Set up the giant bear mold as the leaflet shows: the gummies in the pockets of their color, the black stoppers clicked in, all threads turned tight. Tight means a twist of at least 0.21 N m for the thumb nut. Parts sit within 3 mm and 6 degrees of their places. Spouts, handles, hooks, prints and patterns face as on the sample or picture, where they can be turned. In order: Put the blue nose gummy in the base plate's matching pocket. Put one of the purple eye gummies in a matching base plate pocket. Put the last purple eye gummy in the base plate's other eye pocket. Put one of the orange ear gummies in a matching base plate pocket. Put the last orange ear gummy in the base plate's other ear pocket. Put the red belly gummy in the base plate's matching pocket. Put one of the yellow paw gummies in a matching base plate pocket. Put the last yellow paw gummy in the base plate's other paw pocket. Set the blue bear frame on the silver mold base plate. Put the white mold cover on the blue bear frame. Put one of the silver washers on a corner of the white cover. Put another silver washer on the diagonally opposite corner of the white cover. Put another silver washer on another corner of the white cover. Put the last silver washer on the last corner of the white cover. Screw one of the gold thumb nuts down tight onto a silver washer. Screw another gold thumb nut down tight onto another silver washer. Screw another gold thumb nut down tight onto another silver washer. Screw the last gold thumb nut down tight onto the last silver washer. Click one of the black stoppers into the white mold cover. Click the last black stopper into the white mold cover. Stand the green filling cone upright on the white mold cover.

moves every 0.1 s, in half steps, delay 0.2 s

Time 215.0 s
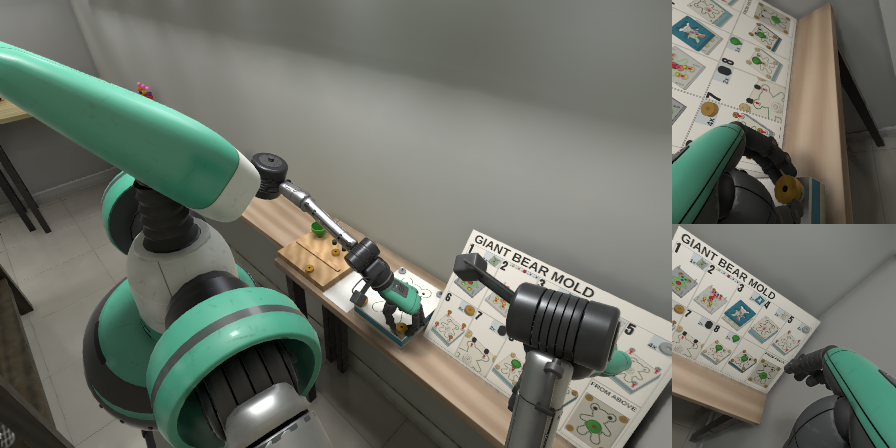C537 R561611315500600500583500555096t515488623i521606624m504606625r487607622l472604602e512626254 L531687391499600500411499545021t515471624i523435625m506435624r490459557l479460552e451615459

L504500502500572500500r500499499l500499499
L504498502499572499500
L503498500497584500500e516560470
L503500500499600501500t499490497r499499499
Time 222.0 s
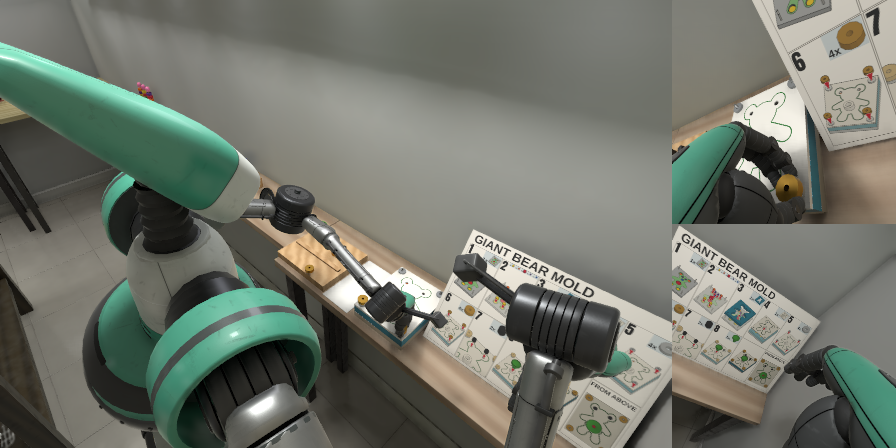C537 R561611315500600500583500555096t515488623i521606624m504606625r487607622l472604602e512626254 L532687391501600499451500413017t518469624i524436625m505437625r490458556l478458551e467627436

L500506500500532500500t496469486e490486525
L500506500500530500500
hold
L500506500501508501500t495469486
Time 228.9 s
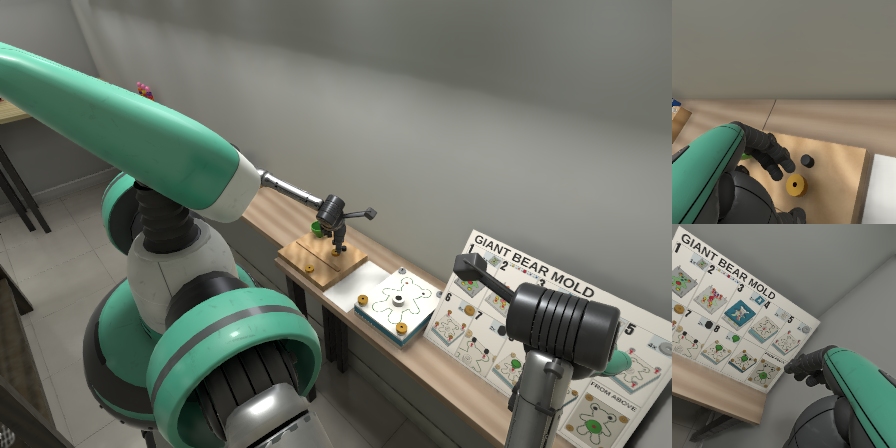C537 R561611315500600500583500555096t515488623i521606624m504606625r487607622l472604602e512626254 L493684468501600499508499400034t515478624i524429625m506429625r490460566l478461560e417615472

hold
hold
hold
L500508500
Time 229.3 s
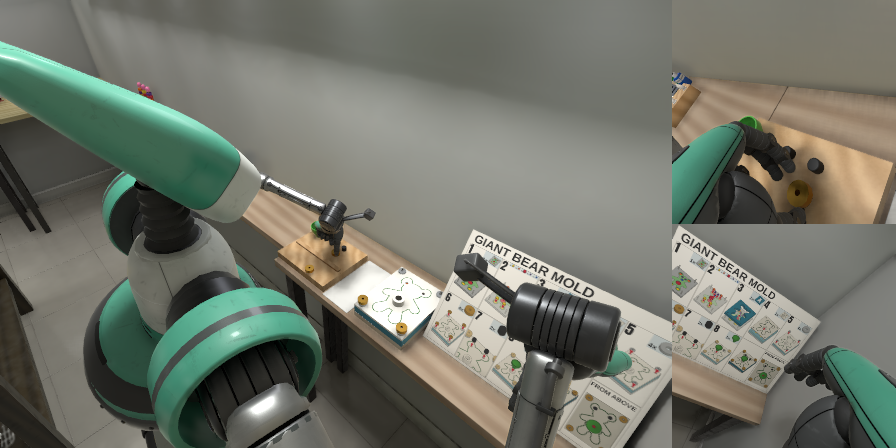C537 R561611315500600500583500555096t515488623i521606624m504606625r487607622l472604602e512626254 L493688470501600499515499401034t515478624i524429625m506429625r490460566l478461560e418617472

L500520500
L500526500
L500522500
L500514500
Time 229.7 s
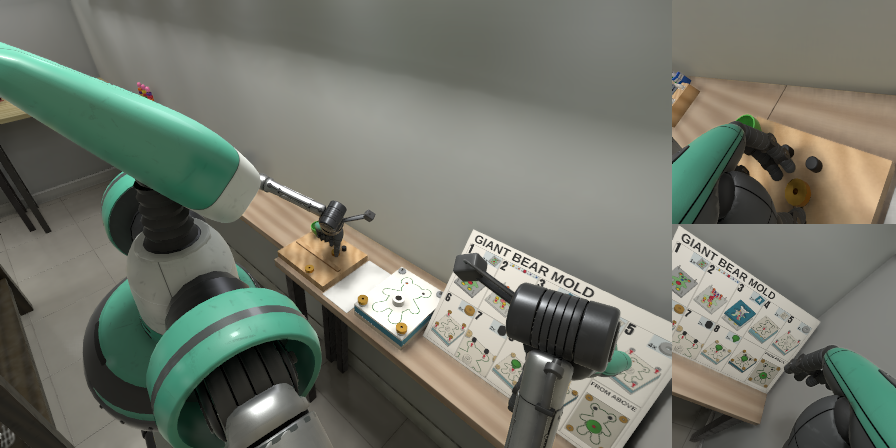C537 R561611315500600500583500555096t515488623i521606624m504606625r487607622l472604602e512626254 L492691470501600499514499401034t515478624i524429625m506429625r490460566l478461560e418618471

hold
hold
Lt500497500i500503500m500502500
Lt500495500i500505500m500504500
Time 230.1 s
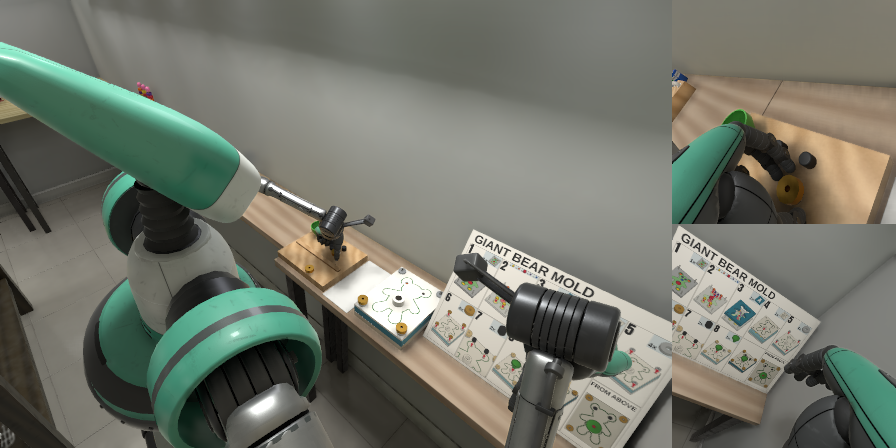C537 R561611315500600500583500555096t515488623i521606624m504606625r487607622l472604602e512626254 L493693470501600499514499401033t515477624i524429625m506429625r490460566l478461560e418619471

Lt500495500m500504500
Lt500495500i500505500m500504500
Lt500496500i500505500m500504500
Lt500496500i499505500m500504500
Lt500501500i499500500m500504500
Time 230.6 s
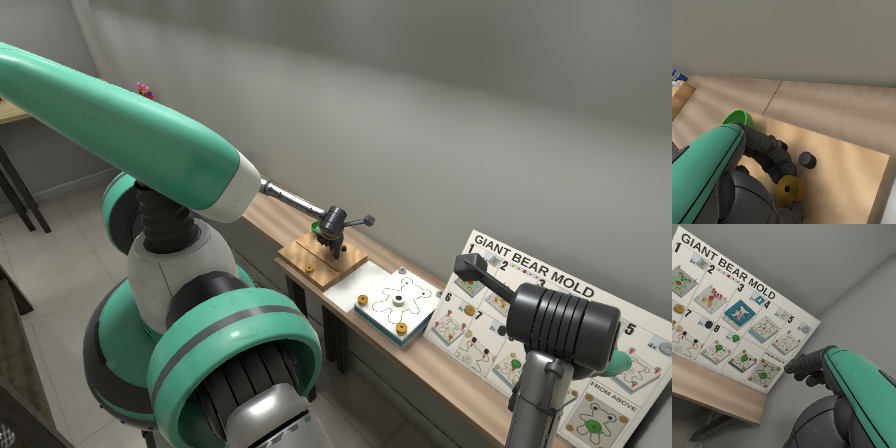C537 R561611315500600500583500555096t515488623i521606624m504606625r487607622l472604602e512626254 L493693470501600499514499401023t515472624i524434626m506433625r490460566l478461560e418619471

Lt501497499i499502499m500501500
Lt501492498i499504499m500501499r500500499l501499499
Lt501487497i499506499m500502499r500500497l501500497
L500496500t501491498i500505499
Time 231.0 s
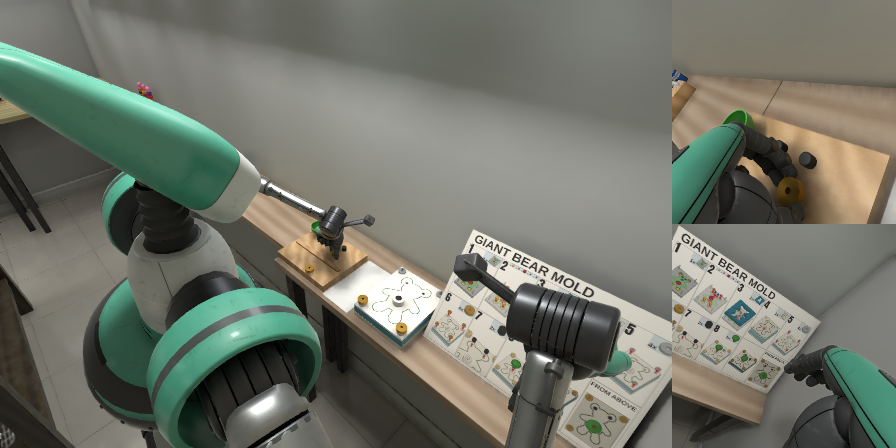C537 R561611315500600500583500555096t515488623i521606624m504606625r487607622l472604602e512626254 L493693470501600499514499401022t515473625i524436626m506435625r490460566l478461560e418619471

L501478499m500503499r500500497l501500497
L507456496500502500500t501492498i499506498m500504498r500500497l501499497
L529442485500506500500e518478502
L553440472501508501500t501491498r500500497l500500498e547480496
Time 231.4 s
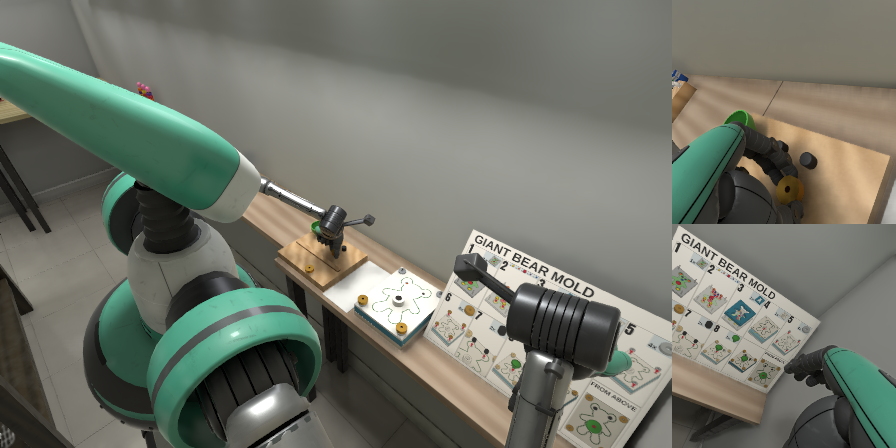C537 R561611315500600500583500555096t515488623i521606624m504606625r487607622l472604602e512626254 L493691470501600499514499401020t515471624i524436626m506435625r490460562l479461556e418617471

L576458459501510501500t501489497r500499497l500500498e573492486
L589476453500510500500t501488497i499506498m500504499l500500498e584502477
L594492449500508500500r500499498l500499498e590508468
L592496450500508500500r500499498e587508463
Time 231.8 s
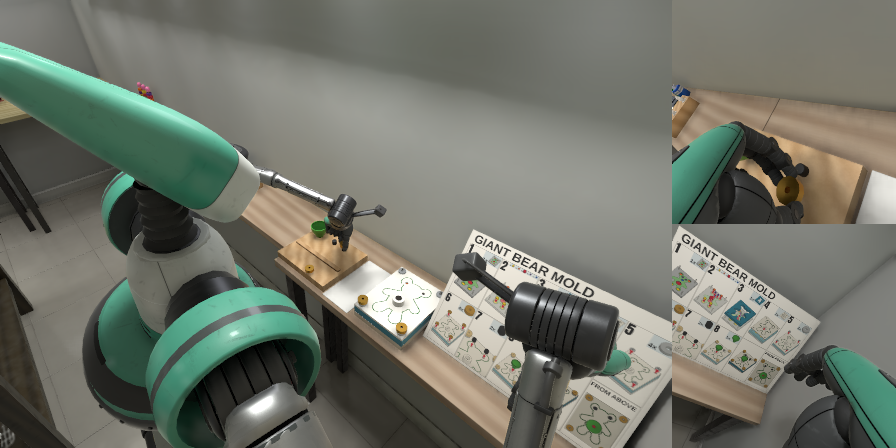C537 R561611315500600500583500555096t515488623i521606624m504606625r487607622l472604602e512626254 L506681462500600499508499400020t515471624i524436626m506435625r490459559l479460553e431615469

L591500449500508500500l500499499e585508457
L592498450499508499500e582506451
L592498450500508497500m500505498r499499499l500499499e581504444
L588500451500508497500
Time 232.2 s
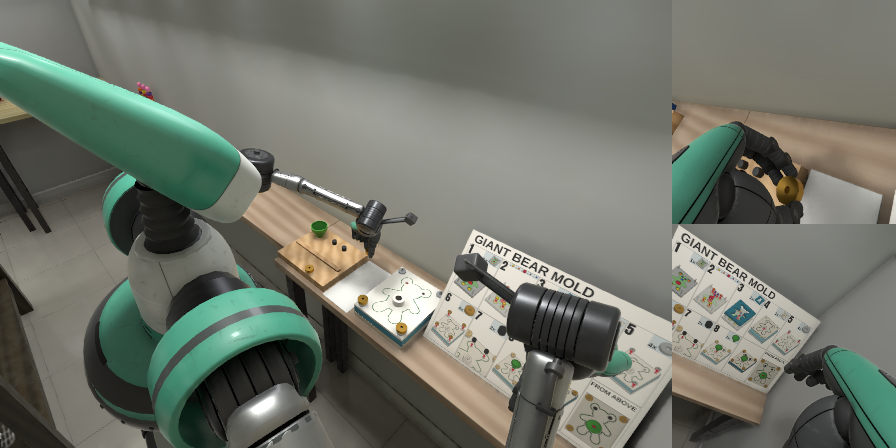C537 R561611315500600500583500555096t515488623i521606624m504606625r487607622l472604602e512626254 L523680453500600499503499400020t515471624i524436625m506435625r490459557l479459552e448617460

L569508460501508499500
L547516474
L522512489
L507504496
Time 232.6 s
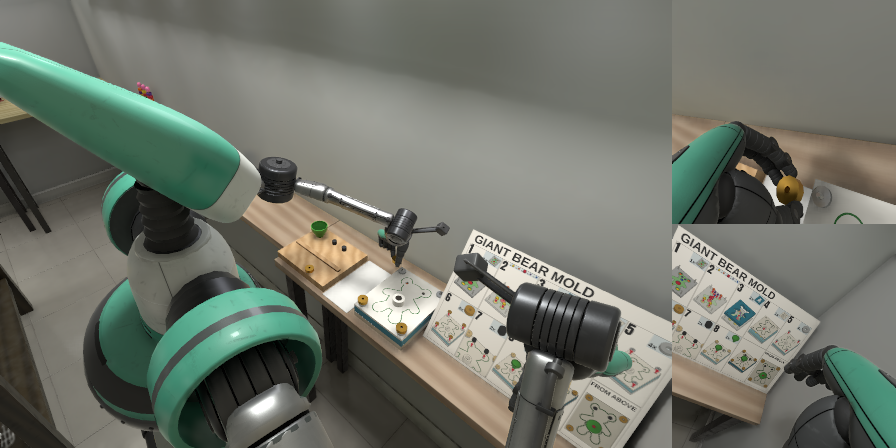C537 R561611315500600500583500555096t515488623i521606624m504606625r487607622l472604602e512626254 L539681444500600499498499400020t515471624i524436625m506435625r490458556l478458551e460618450

L500500500499502499500
hold
hold
L500504500
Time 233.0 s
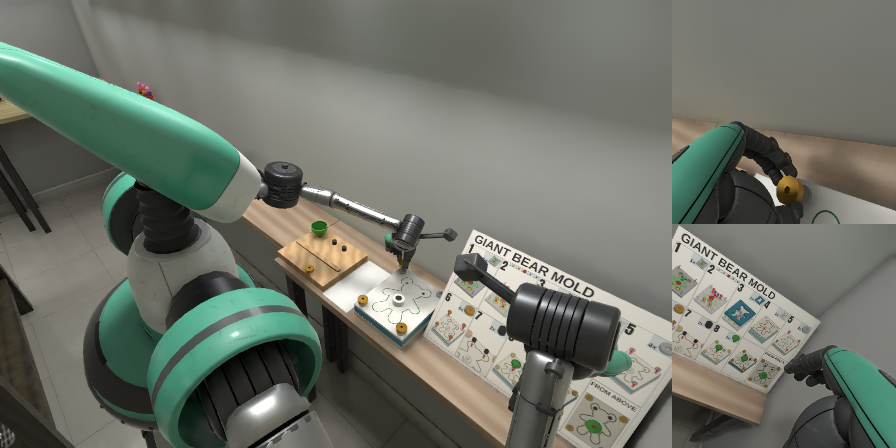C537 R561611315500600500583500555096t515488623i521606624m504606625r487607622l472604602e512626254 L541683443500600499497499400020t515471624i524436625m506435625r490458556l478458551e461619449

L499510501
L499516501
L499516501
L500512500
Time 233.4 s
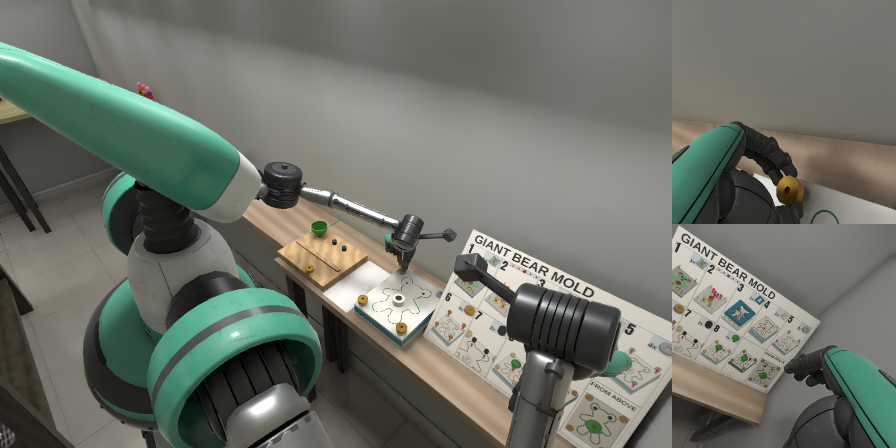C537 R561611315500600500583500555096t515488623i521606624m504606625r487607622l472604602e512626254 L541684443500600499496499400020t515471624i524436625m506435625r490458556l478458551e461619449

hold
hold
L499500499500514500500
L500500500500536500500
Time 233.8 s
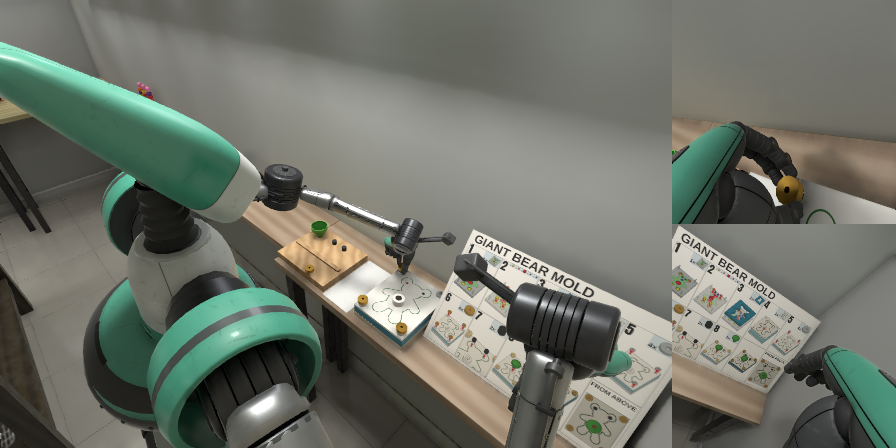C537 R561611315500600500583500555096t515488623i521606624m504606625r487607622l472604602e512626254 L541686443500600499497499400020t515471624i524436625m506435625r490458556l478458551e461620448

L500500500500570500500e458480549
L500500500500596500500
L499500501500612500500
L499500501500616500500e426478555
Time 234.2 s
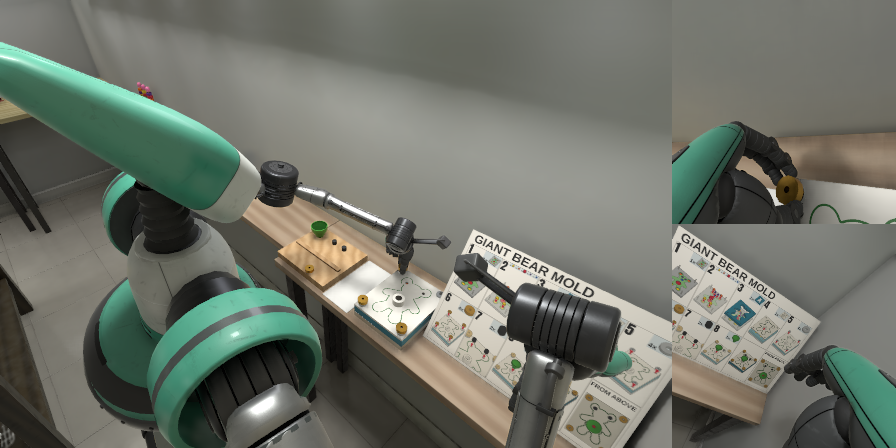C537 R561611315500600500583500555096t515488623i521606624m504606625r487607622l472604602e512626254 L541686443500600499464499407020t515471624i524436625m506435625r490458556l478458551e453617457

L500500500499614499500
L499500499499610499500t499489497r500499499e449472532
L499500499499596499500e472470520
L500500500500582500500
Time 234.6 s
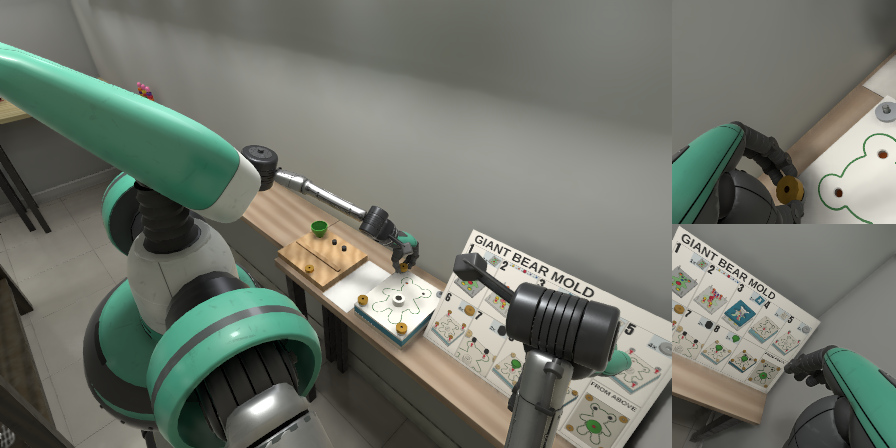C537 R561611315500600500583500555096t515488623i521606624m504606625r487607622l472604602e512626254 L541686443500600500408500460020t515471624i524436625m506435625r490458556l478458551e441613466

L499500501499572501500
L500500503500570500500
L501500501499570499500
L501500501500570500500
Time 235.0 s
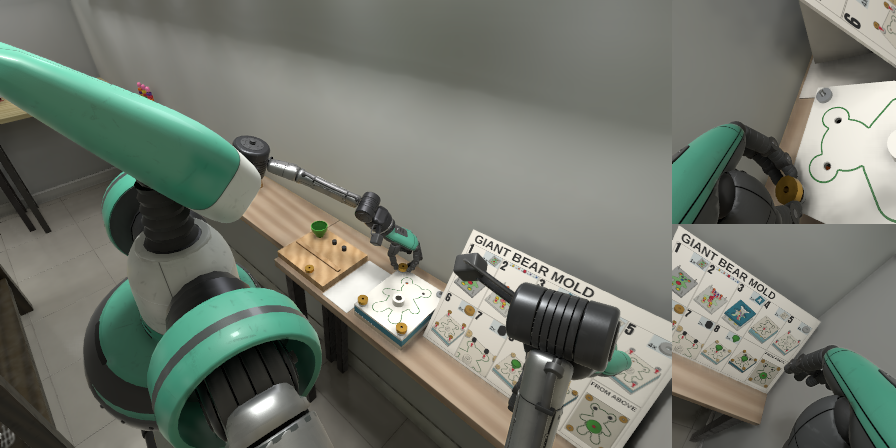C537 R561611315500600500583500555096t515488623i521606624m504606625r487607622l472604602e512626254 L540686443499600500401500516020t514470624i524436625m506435625r490457556l478458551e439610467

L501500501500574500500e523554477
L500500500500584500500
L500500500499578499500
L500500500499548499500
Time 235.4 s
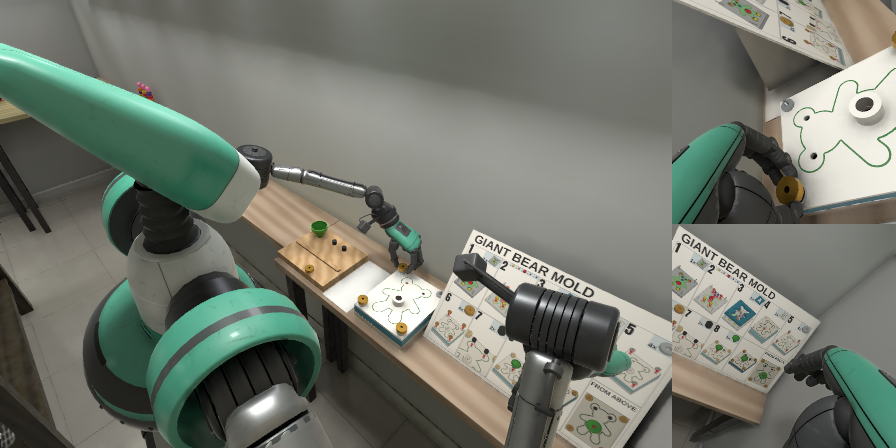C537 R561611315500600500583500555096t515488623i521606624m504606625r487607622l472604602e512626254 L541686444500600500421500561020t515471624i524436625m506435625r490457556l478458551e443619463

L499500499500518500500
hold
hold
L500500500
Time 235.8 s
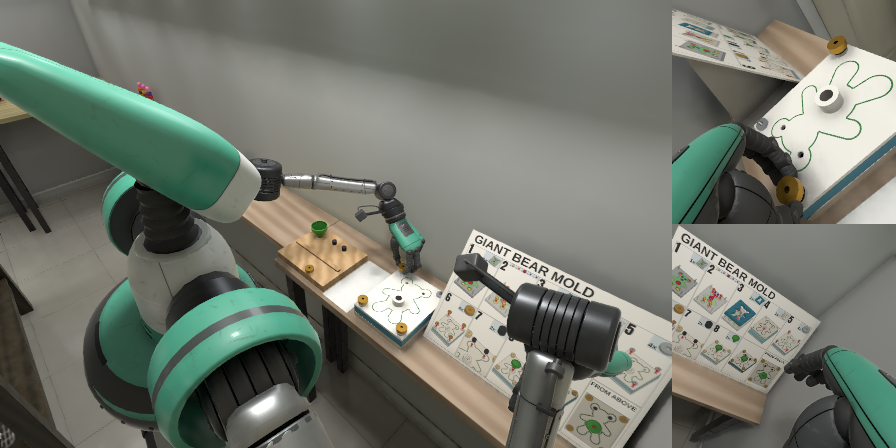C537 R561611315500600500583500555096t515488623i521606624m504606625r487607622l472604602e512626254 L541686444501600499442501581020t515471624i524437625m506435625r490457556l478458551e448621460

hold
L500500500500502500500t500493498i500503499m500503499
L500498500500506500500t500499500i500501500m500501500
Lt500501500i500499500m500499500
L500498500500500500500t500501500i500498500m500498500
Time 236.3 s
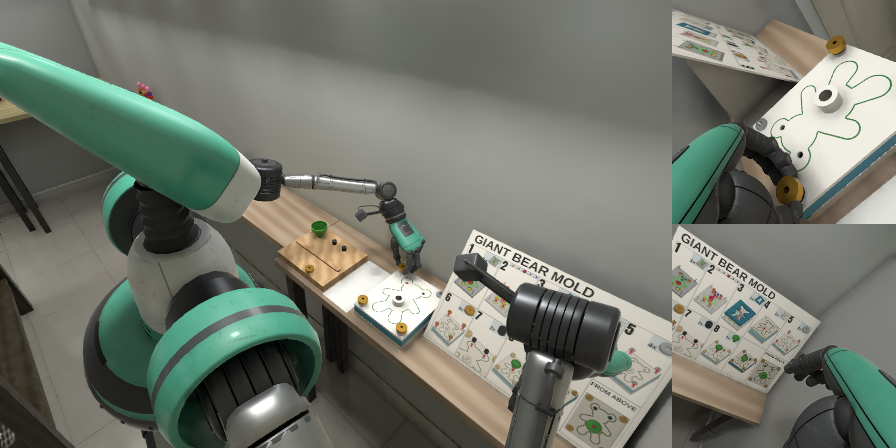C537 R561611315500600500583500555096t515488623i521606624m504606625r487607622l472604602e512626254 L541686444501600499443501582020t514471624i524436625m506435625r490457556l478458551e448621459

L500500500500482500500t500502500i500498500m500498500
L499500501501448501500t500502500i500497500m500497500
L499500501501418501500m500499500
L499498501500412500500e453466534
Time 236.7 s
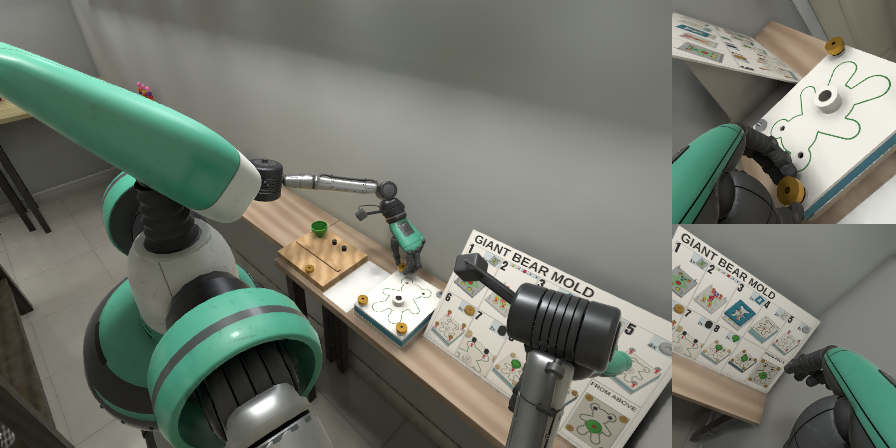C537 R561611315500600500583500555096t515488623i521606624m504606625r487607622l472604602e512626254 L541686444501600500437501578025t515474625i524434625m506433625r490457556l478458551e445620461

L499498499499418499500t500501500r500500501
L497500497499424499500i500499500r500501502l500501501e478482514
L499500496499422499500m500499500r500502506l501502505e486508505
L500500497500418500500r500501504l500501504
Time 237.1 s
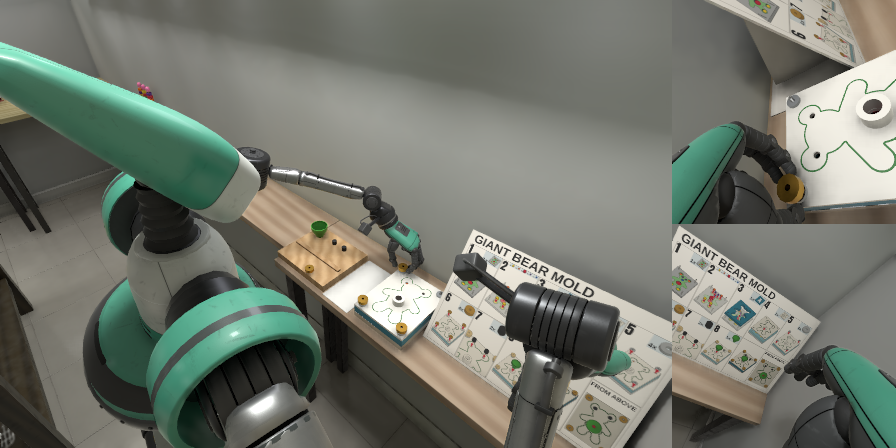C537 R561611315500600500583500555096t515488623i521606624m504606625r487607622l472604602e512626254 L540686444500600500405500531027t515475624i524432625m506432625r490457556l478458551e438615467

L501500501500410500500
L501498501500400500500r500500502l500500502
L503498500500390500500
L503498500501384499500r500500502e566522457
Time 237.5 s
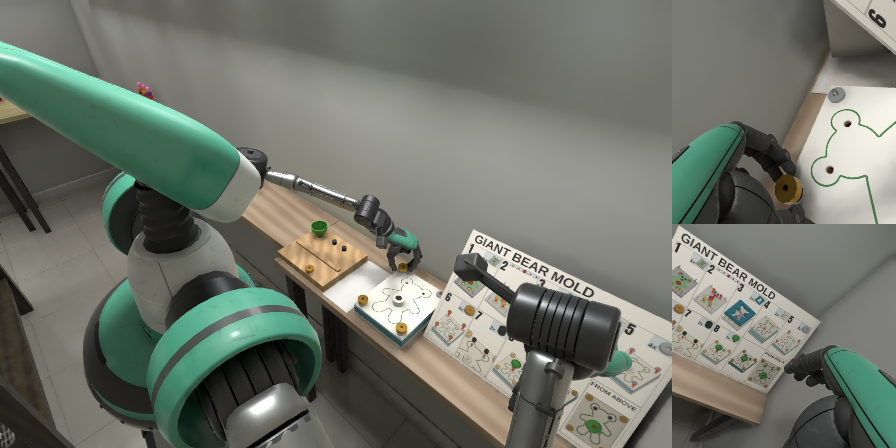C537 R561611315500600500583500555096t515488623i521606624m504606625r487607622l472604602e512626254 L540686443500600499404499473029t514475624i524431625m506431625r490459561l478460555e439619465

L503500500503382500500r500500502l500500502
L500500500501382501500r500500502
L499500499500390503500t501496500i500504500m500503500r500501503l501501503e578520428
L499500499500426503500t501495500i500505500m500504500
